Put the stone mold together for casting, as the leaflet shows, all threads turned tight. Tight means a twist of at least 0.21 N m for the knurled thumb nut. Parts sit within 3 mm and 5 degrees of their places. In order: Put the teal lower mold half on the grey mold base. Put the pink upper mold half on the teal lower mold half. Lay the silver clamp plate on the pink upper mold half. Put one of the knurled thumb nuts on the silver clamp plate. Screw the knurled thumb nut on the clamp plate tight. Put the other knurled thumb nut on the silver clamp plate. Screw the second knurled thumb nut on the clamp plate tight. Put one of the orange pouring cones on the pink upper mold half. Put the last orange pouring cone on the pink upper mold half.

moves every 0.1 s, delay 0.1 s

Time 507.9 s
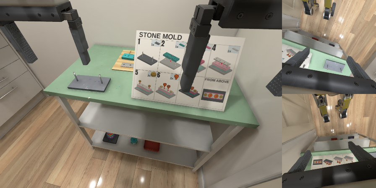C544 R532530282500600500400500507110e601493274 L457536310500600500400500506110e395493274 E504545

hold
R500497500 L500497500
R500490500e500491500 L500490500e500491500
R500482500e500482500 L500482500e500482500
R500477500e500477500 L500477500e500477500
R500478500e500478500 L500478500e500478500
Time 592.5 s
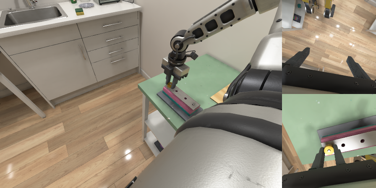C548 R536608357500600500557500418027e580504327 L412535255500600500426500433110e394492186 E458549

R500500500500520500500
R500500500500531500500
R500500500500536500500
R500500500500537500500
R500500500500536500500
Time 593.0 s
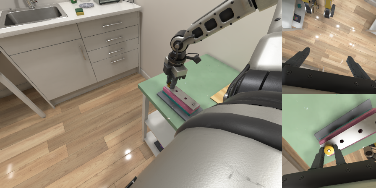C548 R537608357500600500523500403028e578502327 L412535255500600500426500433110e395492186 E458549

R500500500500532500500
R500500500500527500500
R500500500500516500500
hold
R500500500500502500500
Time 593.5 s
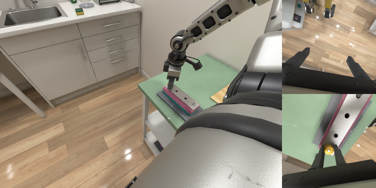C548 R536608357500600500474500404027e575499328 L412535255500600500426500433110e395492186 E458549

hold
hold
R500500500500500500512
hold
hold
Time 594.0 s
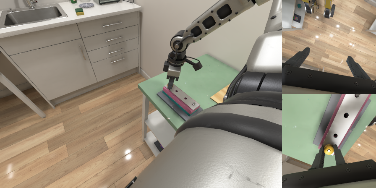C548 R536608357500600500472500404039e575499328 L412535255500600500426500433110e394492186 E458549

hold
R500498500
R501489500
R506481501
R525482502500498500500
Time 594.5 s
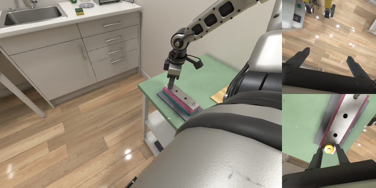C548 R537604357500600500472500404039e576497325 L412535255500600500426500433110e395492186 E458549

R545489504500495500500
R558496505500491500500
R563499506500488500503
R565500506500486499500
R566501506500485499500
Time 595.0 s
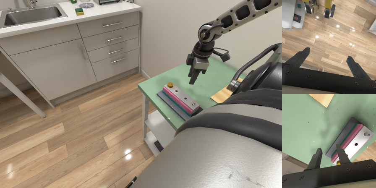C548 R563601359499600500486500401042e587495316 L412535255500600500426500433110e394492186 E458549

R566501504500485499500
R566500501500485499500
R565500496500485499500
R565500490500485499500
R563500482500485500500
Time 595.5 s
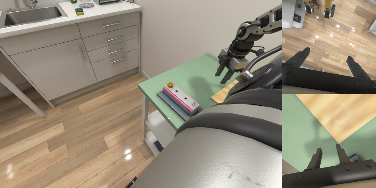C548 R598601359500600500513500401042e596497306 L412535255500600500426500433110e394492186 E458549

R561500476500485500500
R557500469500486499500
R553499463500486499500e514504473
R549499457500485499500e514503468
R545500453500485499500e513504466
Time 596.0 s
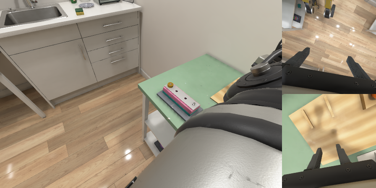C548 R631601341500600501541501409042e606500291 L412535255500600500426500433110e395492186 E458549

R542500449499485499500
R540500448499485500500
R539500448500487500500
R539500448500489500500
R539501447500492499500
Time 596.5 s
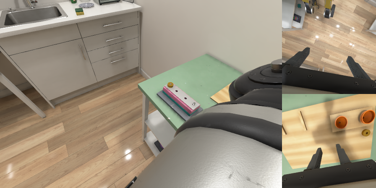C548 R650601317500600500560501420042e610503276 L412535255500600500426500433110e395492186 E458549

R538502448
R535507452e506522475
R530511459499500500500
R522511471
R514508482
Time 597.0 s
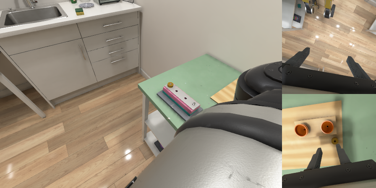C548 R669605291500600500565500424042e613515261 L412535255500600500426500433110e394492186 E458549

R506504492
R502501497
hold
hold
R499510501
R498520501
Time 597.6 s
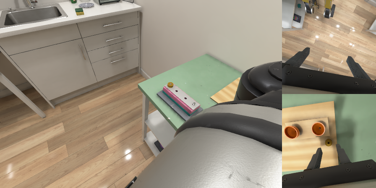C548 R671606289500600500565500424042e614517261 L412535255500600500426500433110e395491186 E458549

R498528501
R498529500
R499524500
R500516500
R500508500
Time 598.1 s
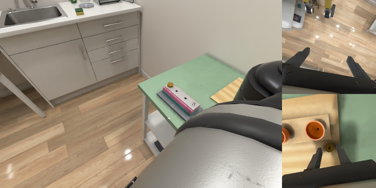C548 R670618289500600500565500424042e615525262 L412535255500600500426500433110e395492186 E458549

hold
hold
hold
R500500500500500500460
R500500500500500500460
